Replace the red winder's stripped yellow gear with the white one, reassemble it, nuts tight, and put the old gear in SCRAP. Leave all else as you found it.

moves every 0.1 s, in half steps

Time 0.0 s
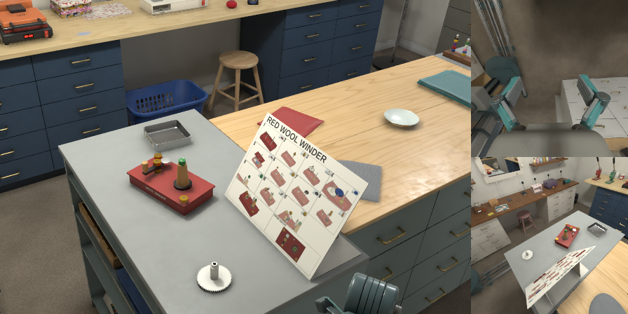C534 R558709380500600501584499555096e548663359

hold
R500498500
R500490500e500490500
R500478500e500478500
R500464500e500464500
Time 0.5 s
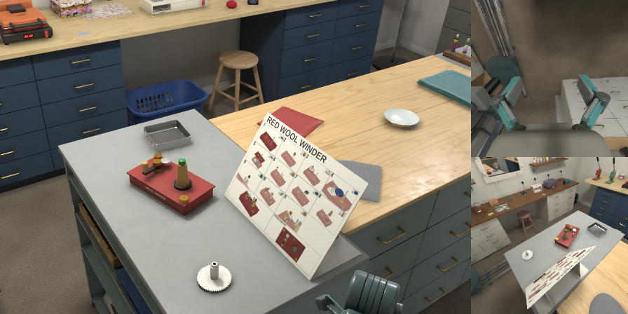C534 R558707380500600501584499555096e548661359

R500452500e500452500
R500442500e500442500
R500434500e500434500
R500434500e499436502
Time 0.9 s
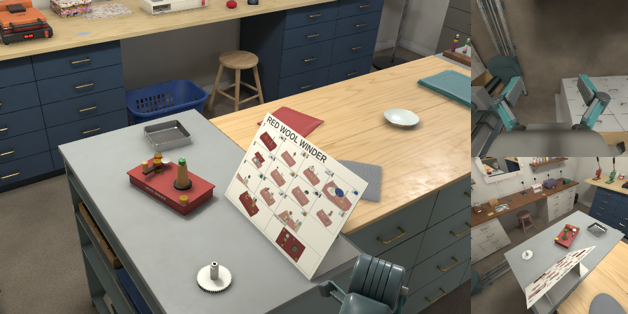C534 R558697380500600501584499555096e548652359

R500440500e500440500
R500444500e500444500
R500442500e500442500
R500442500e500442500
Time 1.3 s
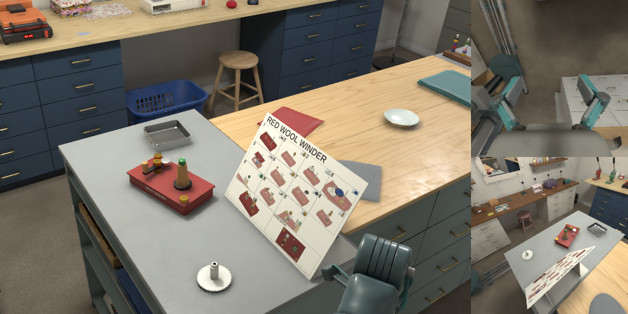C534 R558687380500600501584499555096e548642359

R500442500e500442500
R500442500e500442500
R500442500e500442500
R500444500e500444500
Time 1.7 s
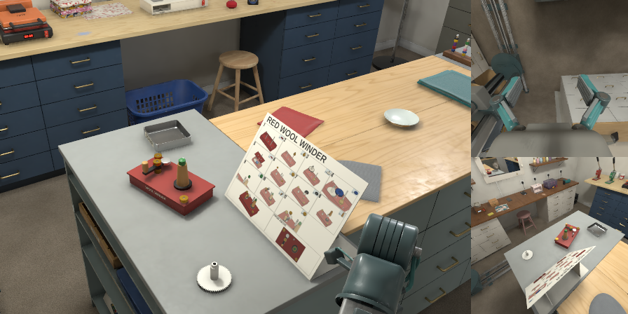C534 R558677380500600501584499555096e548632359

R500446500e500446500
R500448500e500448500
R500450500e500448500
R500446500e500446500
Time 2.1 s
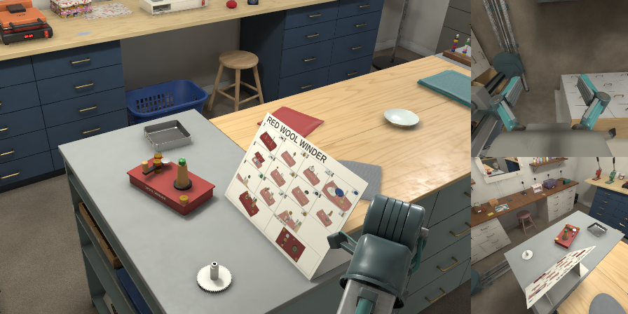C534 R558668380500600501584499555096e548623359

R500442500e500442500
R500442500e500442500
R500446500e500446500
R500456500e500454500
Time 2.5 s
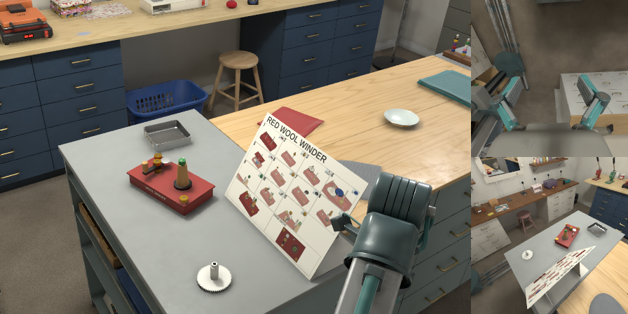C534 R558659380500600501584499555096e548614359

R500468500e499464497
R500480500
R500492500
hold
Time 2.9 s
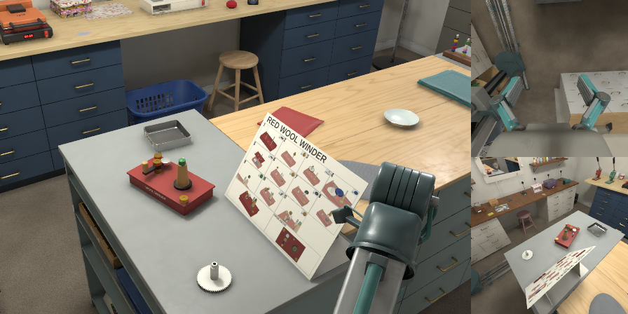C534 R558656380500600501584499555096e548609359

hold
hold
B503500500
B507500500
B512500500
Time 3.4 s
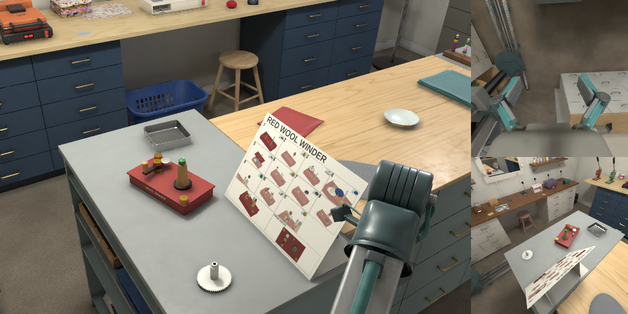C534 R557655381500600501584499555096e547609360

B516500500
B520500500
B524500500
B529500499
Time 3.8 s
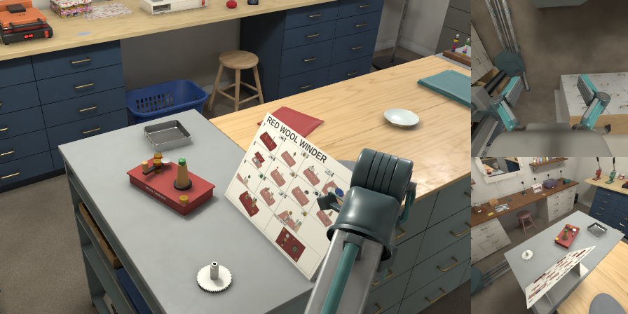C534 R552655389500600501584499555096e543609367

B533501499
B537501500
B541500500
B544500500
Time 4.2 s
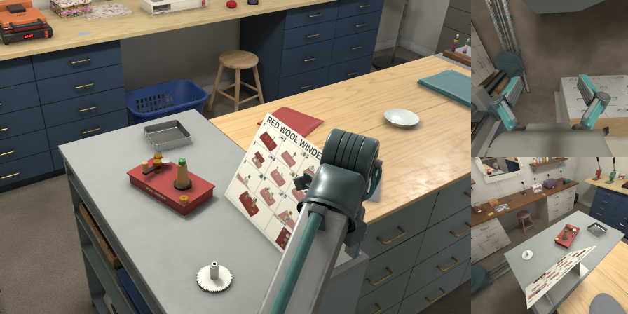C534 R543655402500600501584499555096e534609380

B548500499
B551500499
B555501499
B558501500
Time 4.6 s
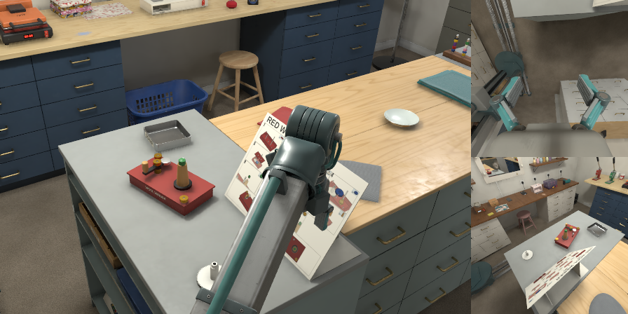C534 R531655420500600501584500555096e523609397

B561500500
B563501499
B566501499
B568500499
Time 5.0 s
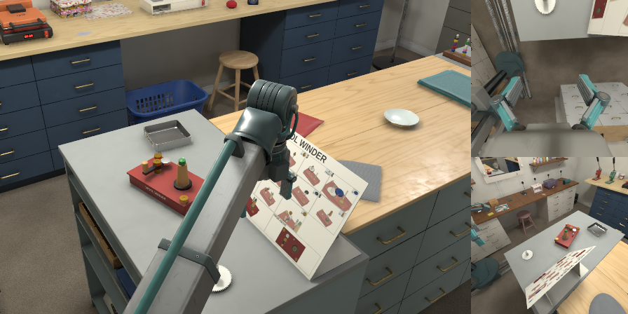C534 R516655443500600501584499554096e508609419

B570501500
B572501499
B574501499
B575501499
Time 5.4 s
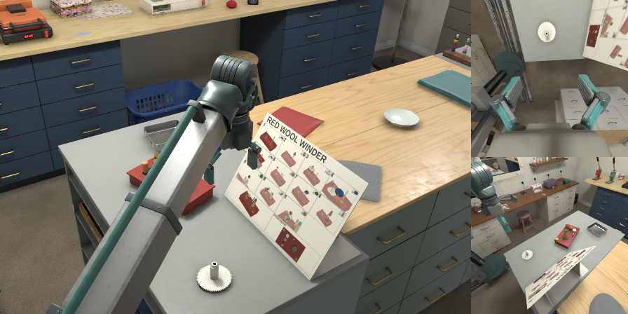C534 R500655468500600501584500554096e492609444

B576501500
B577501500
B578501499
B578501499
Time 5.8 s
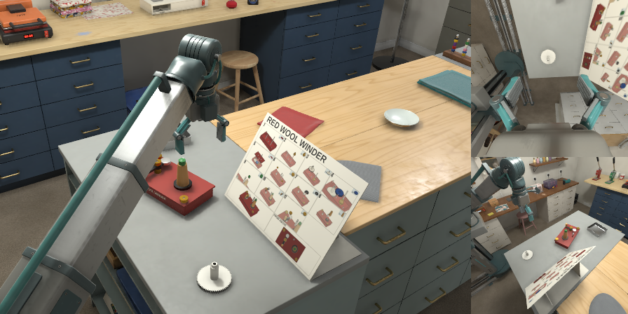C534 R482655495500600501584499554096e474609471

B578502499
B578502499
B578501499
B577501499
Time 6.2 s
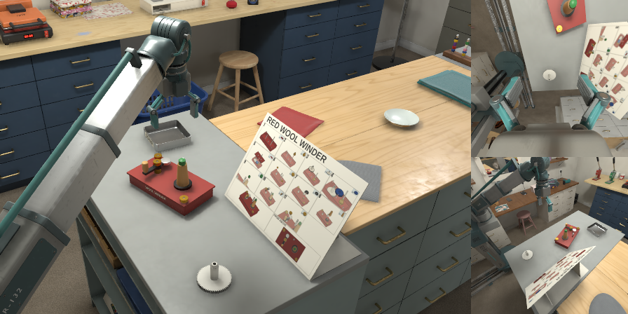C534 R464655523500600501584499554096e456609499

B576501499
B575501500
B573502500
B571502499
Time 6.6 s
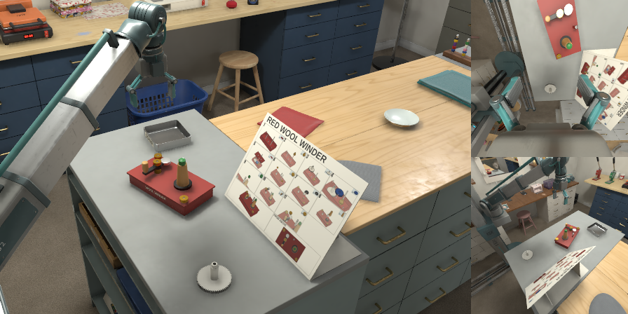C534 R447656549500600500584499554096e439609525

B570501499
B568501499
B565502499
B563502499
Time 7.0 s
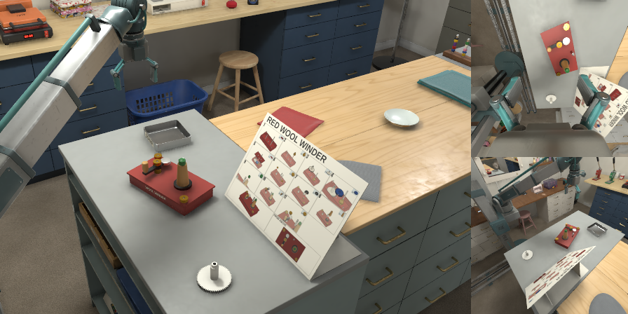C534 R432655572500600500585499553096e423609549

B560501500
B557501500
B554501500
B551501499
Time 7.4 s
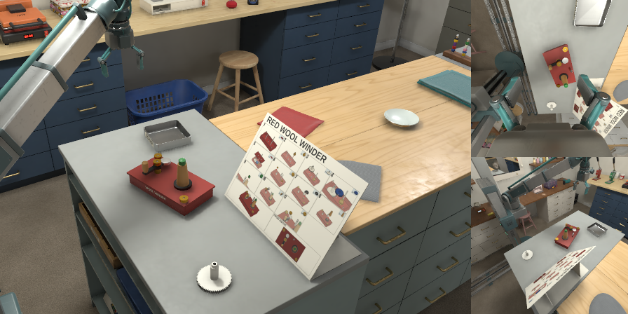C534 R419655592500600501585499553096e410609569

B547501499
B543501499
B540501500
B536501500
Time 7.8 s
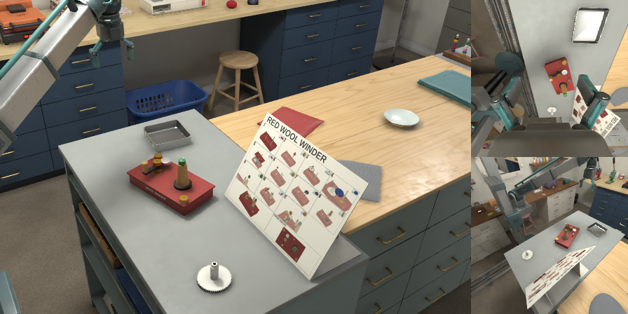C534 R409655607500600501585499553096e400609585

B532501500
B528501500
B523501500
B519500500
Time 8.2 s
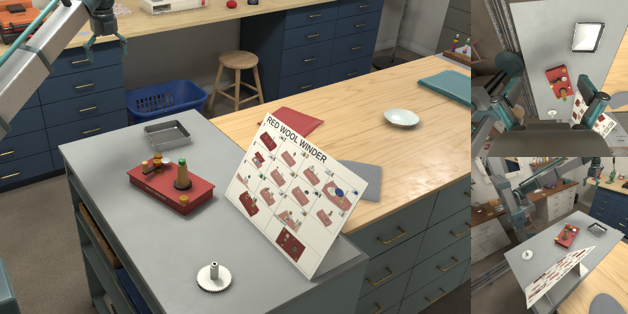C534 R403655616500600500585499553096e393609595

B515500500
B511501500
B506500499
B502500497
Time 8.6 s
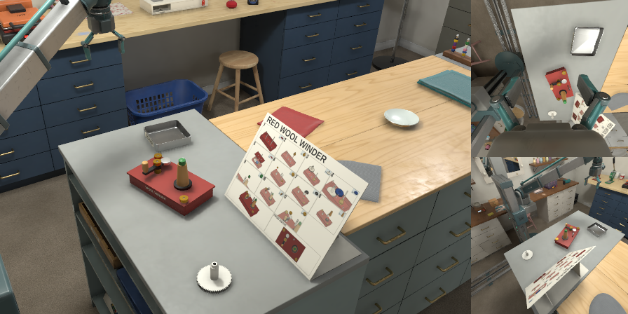C534 R401655619500600500585499553096e390609599

B500500486
B500500470
B500500452
B500500440
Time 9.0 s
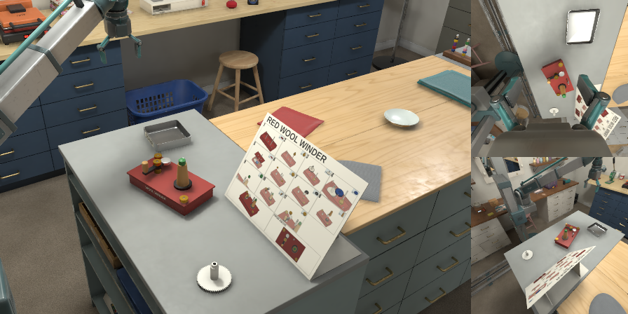C534 R418655611500600500590499544096e402609593

B500500433
B500500433
B500500439
B500500450
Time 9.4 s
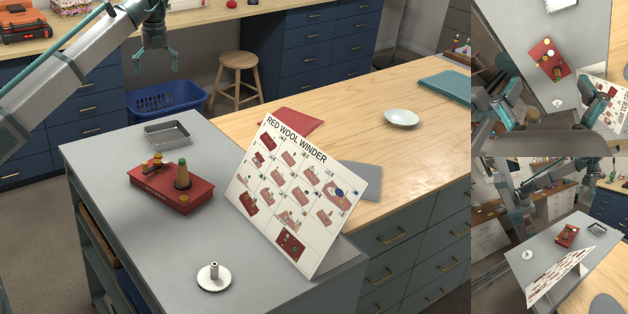C534 R448655590500600501596500527096e429609575

B500500465
B500500483
hold
hold
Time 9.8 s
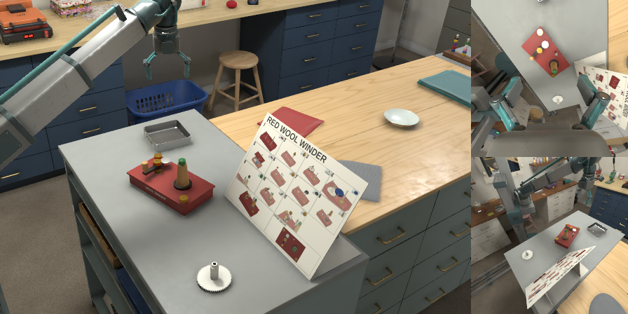C534 R454655584500600501598500522096e438609568

hold
hold
hold
E487503
E462509
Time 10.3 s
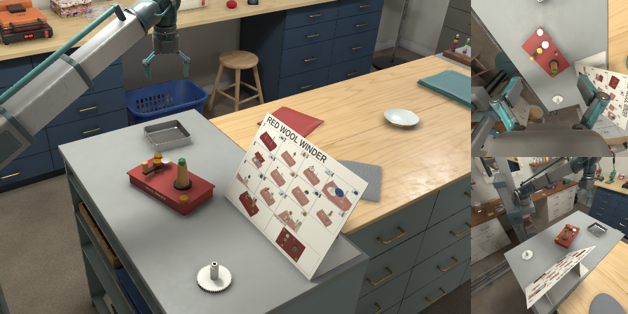C534 R454655584500600500597499522096e437609568

E428518
E395526
E372532
E362534
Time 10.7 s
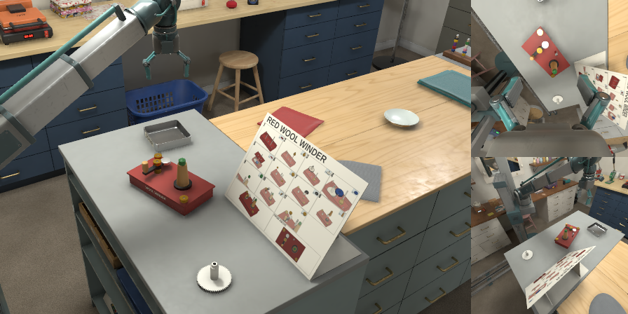C534 R454655584500600500597499522096e437609568

E366533
E385528
E417520
hold
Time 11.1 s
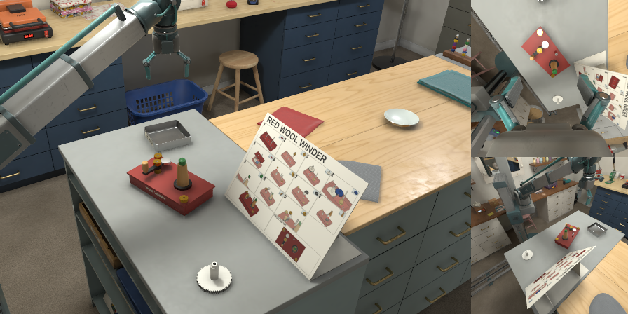C534 R454655584500600500597499522096e437609568

hold
hold
hold
hold
hold
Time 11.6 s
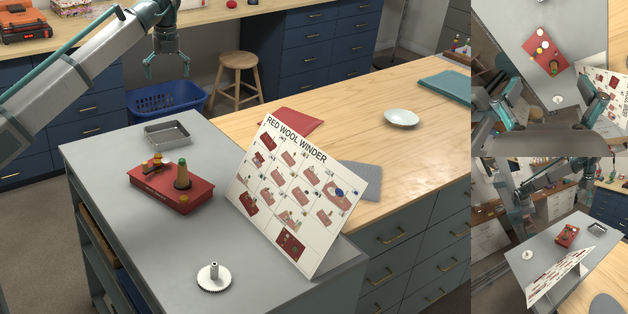C534 R454655584500600500597499522096e437609568

hold
R497512498500538500500
R492522494499578502500
R489532492499610502500
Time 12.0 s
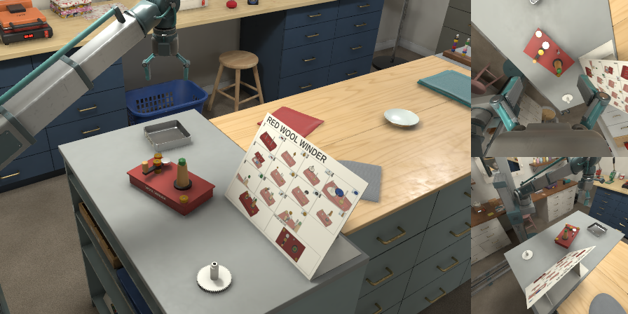C534 R453658584500600500600500497096e437611568

R488536489499622502500
R488540489500626500500
R488540489500626500500
R487540491500626500500
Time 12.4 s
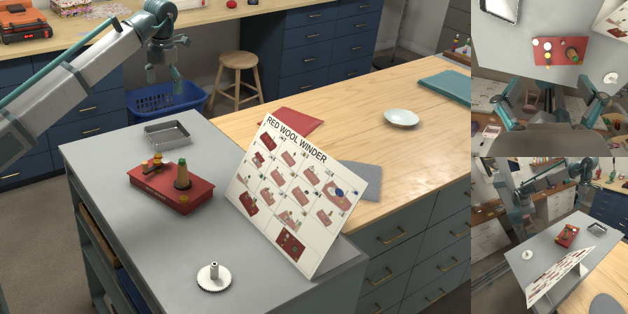C534 R451664582500600500573500431096e435616566

R487542491500626500500
R487544491500628500500
R488546489500628500500
R488546489500628500500
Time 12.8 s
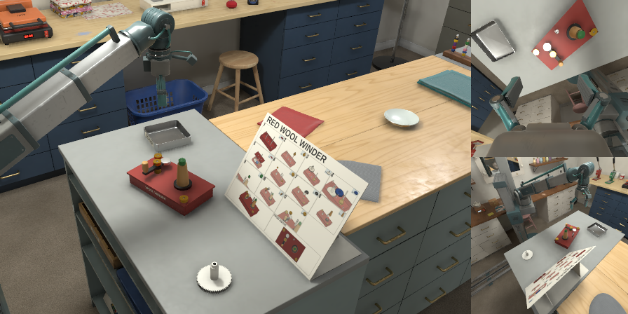C534 R449672580500600500507500400096e433623564

R488548489500628500500
R489550492500626500500
R487554491500626500500
R487556491500626500500
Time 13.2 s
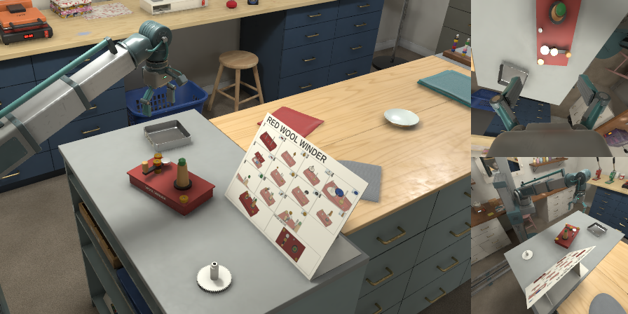C534 R447680579500600500438500421096e431631563

R488560489500628500500
R488566489500628500500
R488572489500626500500
R489584492500620500500
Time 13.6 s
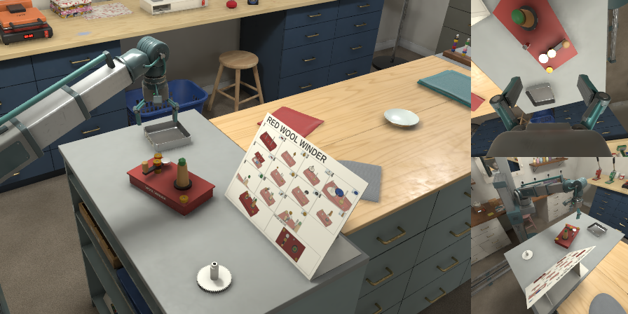C534 R445692577500600500401500483096e428640560

R489590492500610500500
R492582494500584500500
R494566495500554500500
R497544498500528500500
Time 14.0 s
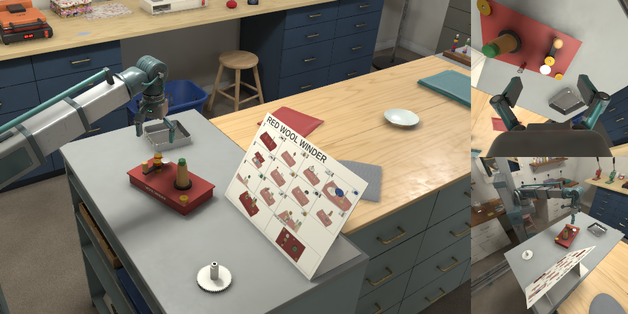C534 R444705576499600500404499529096e427652559

R498530499
hold
hold
hold
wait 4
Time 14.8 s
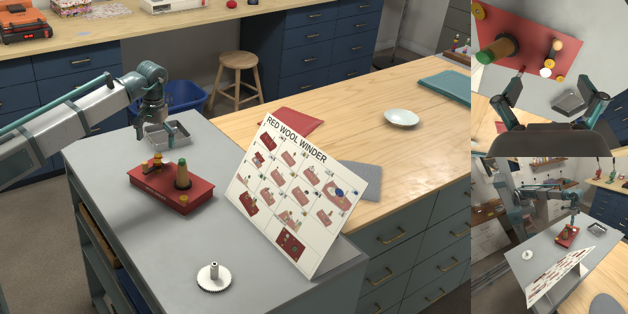C534 R444708576500600500405499532096e426656559

R500506500500500500460
R500516500500500500460
R500528500500500500460
R500538500500500500460
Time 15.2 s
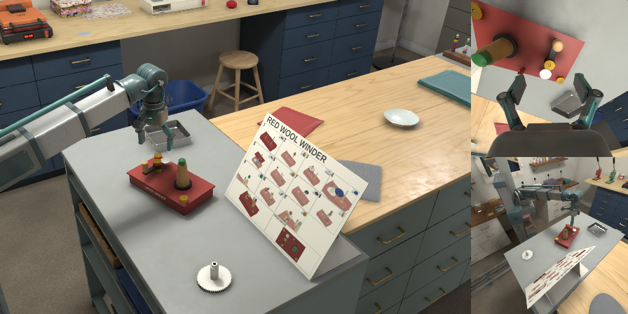C534 R444710576499600500405499532079e426657559

R500548500500500500460
R500554500500500500462
R500552500
R500548500
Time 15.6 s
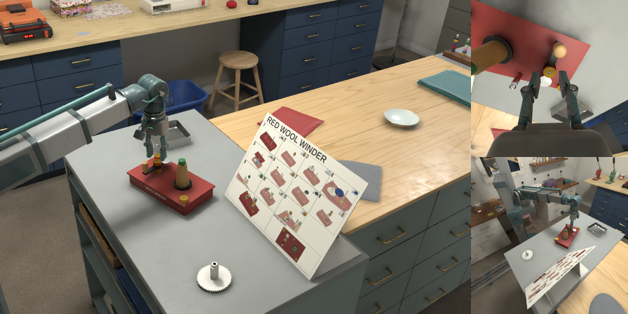C534 R444719576499600500405499532035e426665559

R500538500
R500528500
R500518500
R500512500501500498480
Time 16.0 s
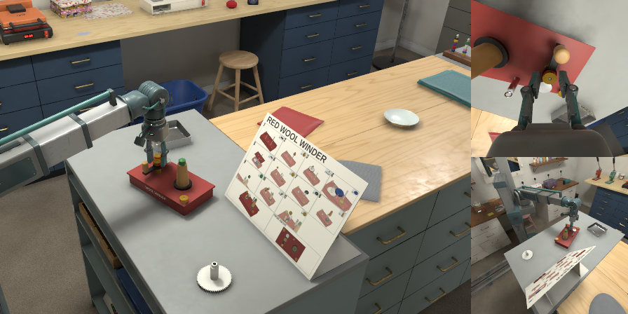C534 R444724576499600500405499532035e426669558

hold
hold
hold
hold
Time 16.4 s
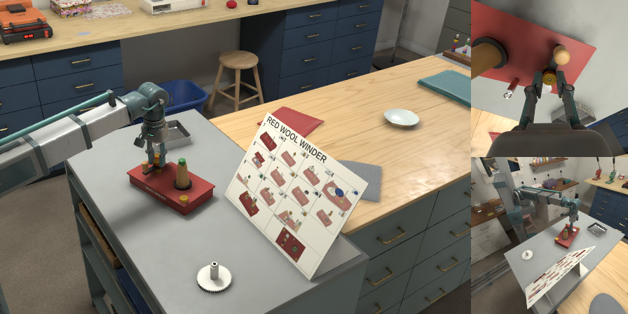C534 R444724576500600500405500532025e426670558

R500500500
hold
hold
R500500500500492500500
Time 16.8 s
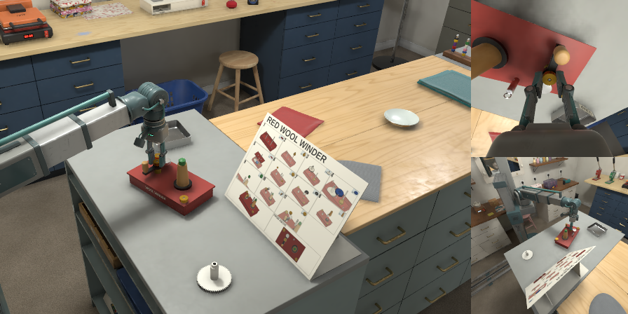C534 R444724576500600501405500532024e426670558

R500500500500450500500
R500500500500402500500
R500500500498364499500
R500500500498350499500
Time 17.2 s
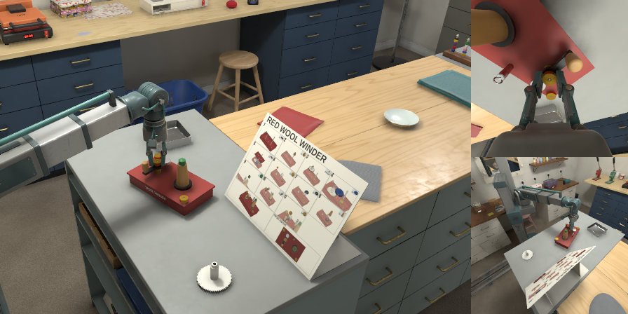C534 R444724576500600500402500479024e426670558

R500500500498346499500
R498500499500346500500
R498500499500346500500
R498500499500348500500
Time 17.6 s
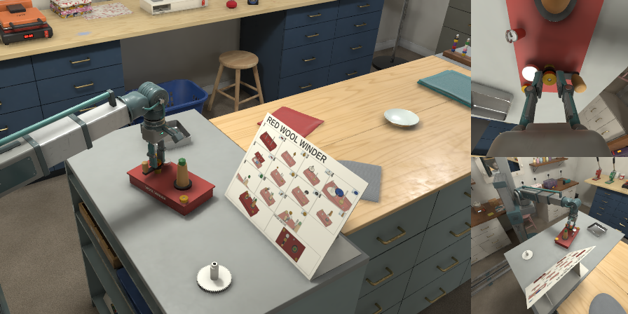C534 R444724576500600500455500411024e426670558

R498500499500348500500
R498500499500346500500
R498500499500346500500
R498500499500346500500
